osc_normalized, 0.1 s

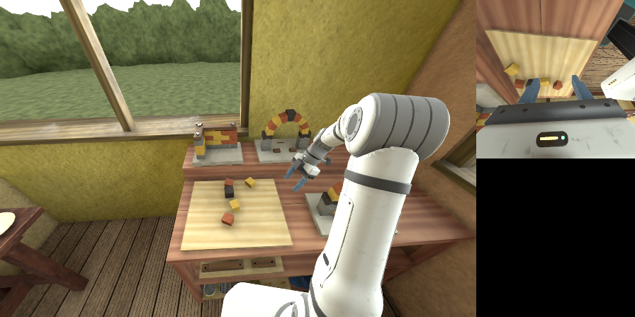R 528 -2 214, -18 40 -90, -93 -37 2, 65. Base. Head 8 39. Camera 8 161 753, 77 10 -63, 13 -99 0

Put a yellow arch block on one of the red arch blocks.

[-0.014, 0.135, -0.049, 0.008, 0.001, 0.018, -0.18, 0.000, 0.000, 0.000, 0.000, 0.000]
